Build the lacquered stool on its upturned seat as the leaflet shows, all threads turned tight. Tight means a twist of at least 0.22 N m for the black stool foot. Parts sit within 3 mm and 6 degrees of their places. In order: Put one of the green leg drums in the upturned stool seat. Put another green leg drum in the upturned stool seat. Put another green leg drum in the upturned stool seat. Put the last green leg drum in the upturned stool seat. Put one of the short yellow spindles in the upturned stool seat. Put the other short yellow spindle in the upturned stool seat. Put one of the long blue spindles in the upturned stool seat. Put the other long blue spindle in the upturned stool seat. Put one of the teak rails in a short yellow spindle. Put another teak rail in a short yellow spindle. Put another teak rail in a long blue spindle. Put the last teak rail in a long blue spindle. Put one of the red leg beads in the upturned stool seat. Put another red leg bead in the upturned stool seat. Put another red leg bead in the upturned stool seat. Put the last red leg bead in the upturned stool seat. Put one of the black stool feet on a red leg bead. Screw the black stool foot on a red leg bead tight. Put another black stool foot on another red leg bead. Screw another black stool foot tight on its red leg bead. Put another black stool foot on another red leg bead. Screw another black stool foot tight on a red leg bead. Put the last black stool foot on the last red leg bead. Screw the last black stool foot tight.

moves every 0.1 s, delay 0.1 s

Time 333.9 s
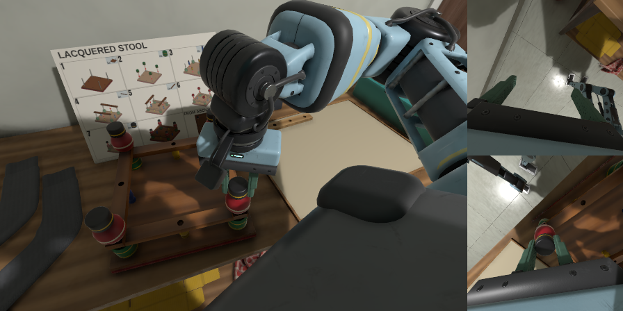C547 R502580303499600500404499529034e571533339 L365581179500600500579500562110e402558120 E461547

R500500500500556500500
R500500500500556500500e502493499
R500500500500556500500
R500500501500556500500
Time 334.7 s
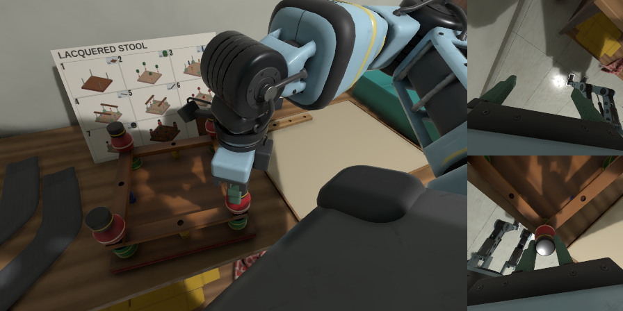C547 R502580303499600500539500592034e572529338 L365581179500600500579500562110e402558120 E461547

R500499500499556500500
R500499500499555500500
R500499500499555500500e503494499
R500499501499543500500
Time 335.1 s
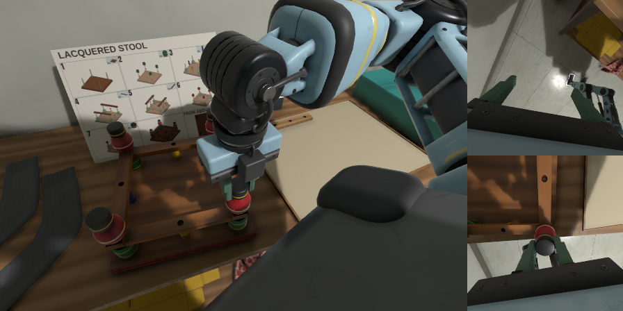C547 R502580303499600500594500534034e572527338 L365581179500600500579500562110e402558119 E461547

R500499501500521501500
hold
hold
R500499501500500500510
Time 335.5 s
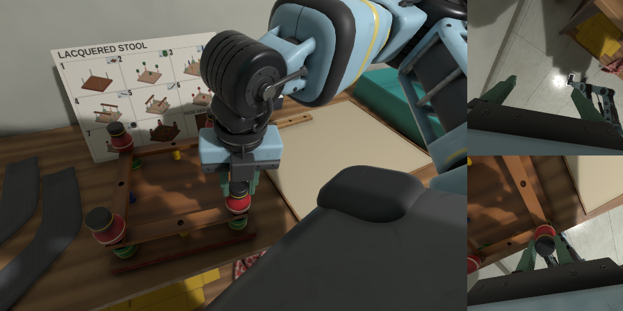C547 R502580303499600500600501506034e572525338 L365581179500600500579500562110e402558120 E461547

hold
hold
R500500499500499501500
R500500499500496501500
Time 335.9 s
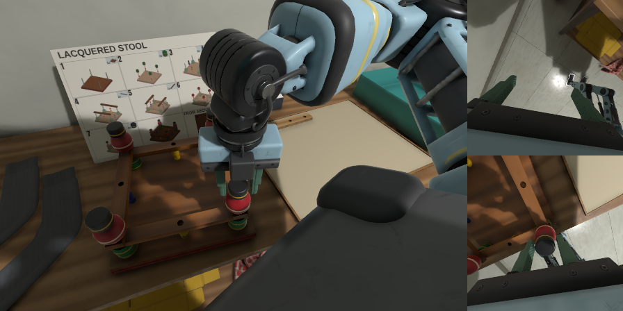C547 R502580303499600500600501506044e572525337 L365581179500600500579500562110e402558120 E461547

R500500500500477500500
R500500500500456500500
R500501500500447500500e499505501
R500500500501445500500
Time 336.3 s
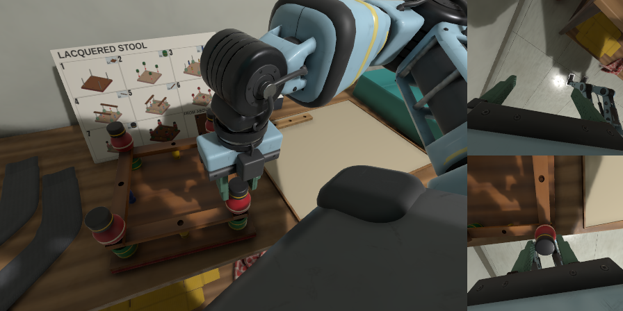C547 R502580303499600500583501556044e572527338 L365581179500600500579500562110e402558119 E461547

R500500500501444500500e499503501
R500500500500444500500
R500500500500444501500
R500500500500444501500e500504500
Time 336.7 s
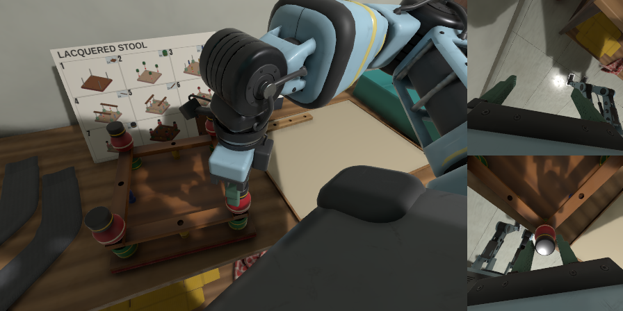C547 R502580303499600500524500597044e571528338 L365581179500600500579500562110e402558120 E461547

R500500500500444500500
R500500500501444500500
R500501500501444500500e500503501
R500500500500445500500
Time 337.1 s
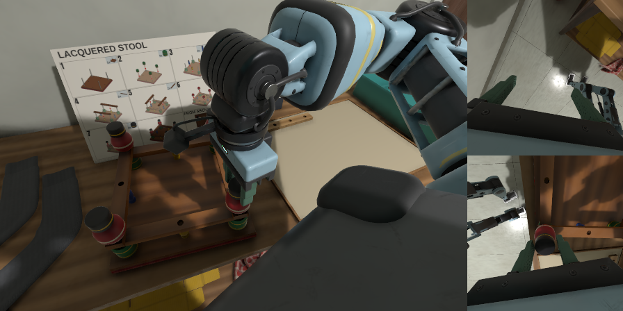C547 R502580303499600500444499583044e571531339 L365581179500600500579500562110e402558120 E461547

R500500500500445500500
R500500500500444500500
R500500501500444500500e498504500
R499500500500444500500
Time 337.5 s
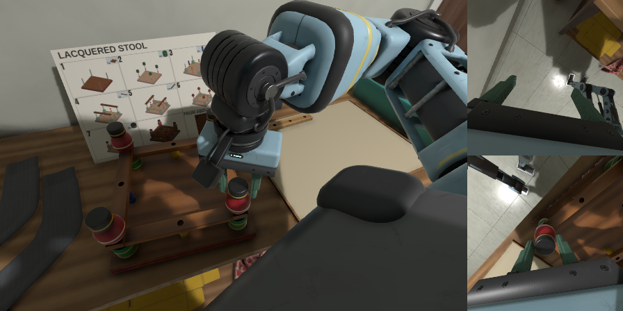C547 R502580303499600500401499514044e571534339 L365581179500600500579500562110e402558119 E461547

R500500500501444500500
R500500500501445500500e500503501
R500500500500445500500
R500500500500444500500
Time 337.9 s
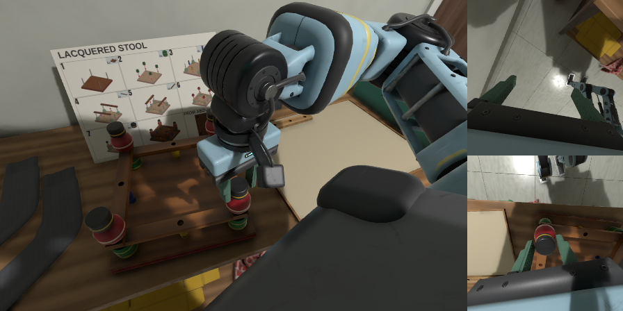C547 R502580303499600500423499436044e570535339 L365581179500600500579500562110e402558120 E461547

R500501500500445500500e498504500
R500500500500449500500
R500499500500468500500
hold
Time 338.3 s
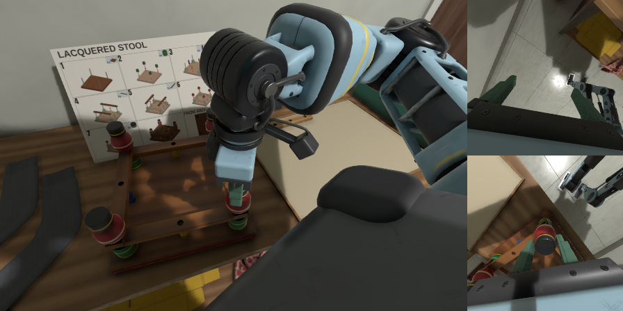C547 R502580303499600500488499401044e570537339 L365581179500600500579500562110e402558120 E461547

R500500500501498500500
R500500500501500500460
R500500500500500500460
R500500500500500500460
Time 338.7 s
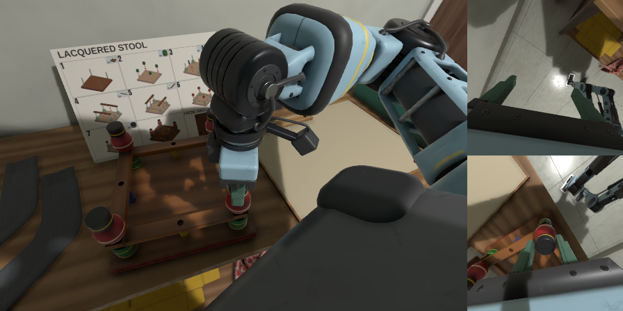C547 R502580303499600500493500400035e570537339 L365581179500600500579500562110e402558120 E461547

R500500501500500500490
R500500501499504500490
R500500501500523500490
R500500501500544500500e502496500
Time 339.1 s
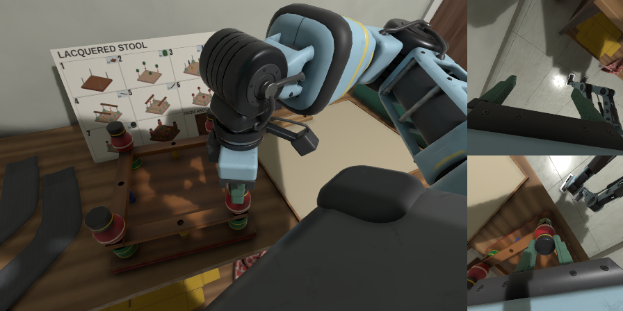C547 R502580303499600500479500402034e570537340 L365581179500600500579500562110e402558120 E461547

R500500501499554500500
R500500500500556500500e503493500
R500500500500556500500
R500500500500556500500
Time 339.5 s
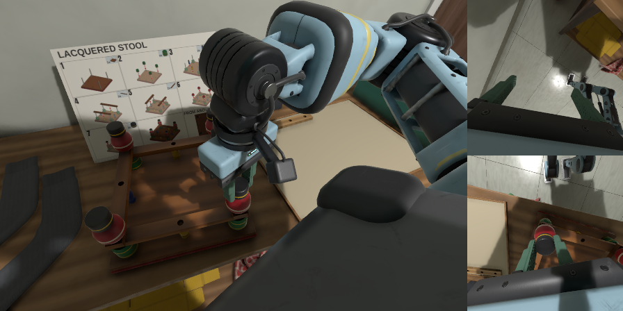C547 R502580303499600500420500440034e570535339 L365581179500600500579500562110e402558120 E461547

R500500500500556500500e502496500
R500500500500556501500
R500500500500556501500e503494500
R500500500499555500500
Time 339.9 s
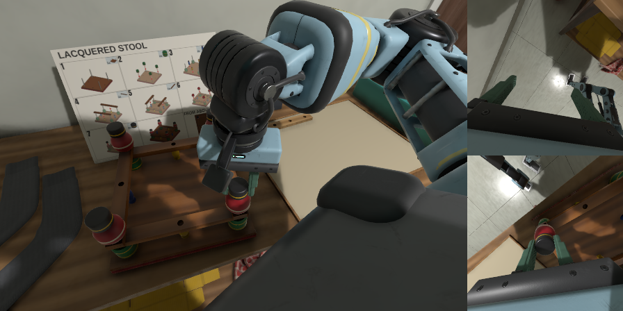C547 R502580303499600500402499519034e570534339 L365581179500600500579500562110e402558120 E461547

R500500500499556500500
R500500500500556501500e501494498
R500500500500556500500
R500500500500556500500
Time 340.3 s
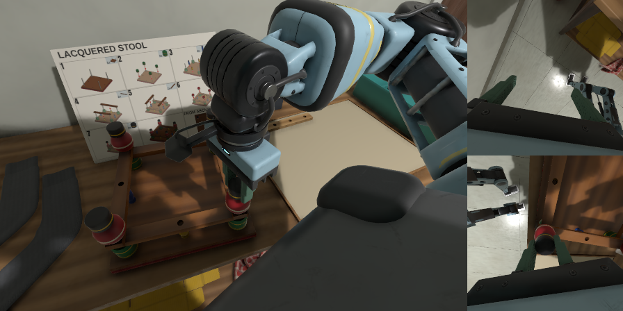C547 R502580303499600500457500590034e571531339 L365581179500600500579500562110e402558120 E461547

R499500500500556500500e501492499
R499500500499555500500
R499500500500555500500
R500500501500556500500
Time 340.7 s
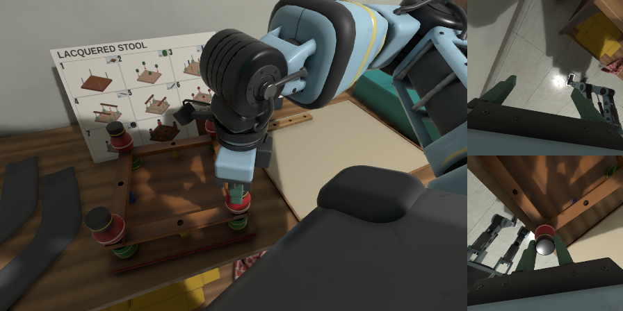C547 R502580303499600500539500592034e571528338 L365581179500600500579500562110e402558120 E461547

R500500501499556500500e501494498
R499500501499556500500
R499500501500555500500
R499500501500551500500e501494499
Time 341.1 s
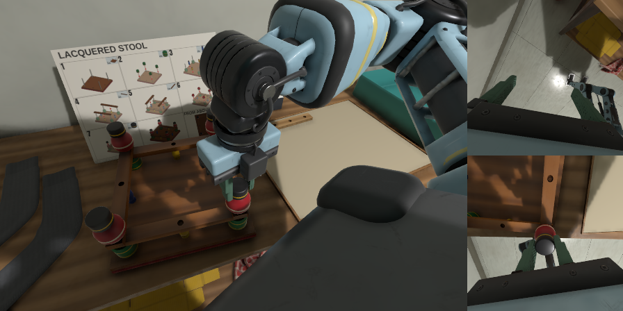C547 R502580303499600500590501543034e572527338 L365581179500600500579500562110e402558120 E461547

R500500501500532500500
hold
hold
hold
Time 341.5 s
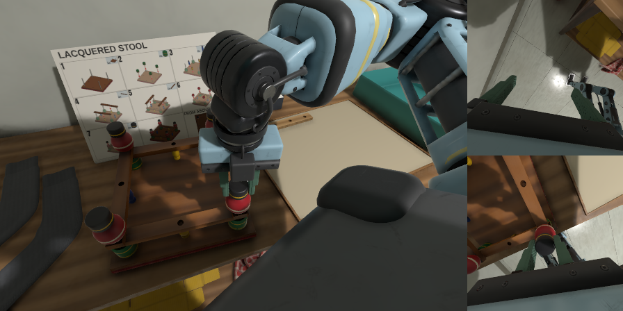C547 R502580303499600500600501506034e572525338 L365581179500600500579500562110e402558120 E461547

R500500501500500500510
hold
hold
hold
R500499499500487500500
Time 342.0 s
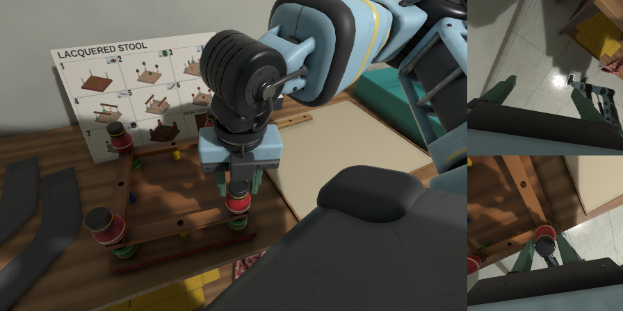C547 R502580303499600500600501506044e572525337 L365581179500600500579500562110e402558119 E461547

R500500500500465500500
R500500500500450501500
R500500500500446501500e500504500
R500500500501445500500
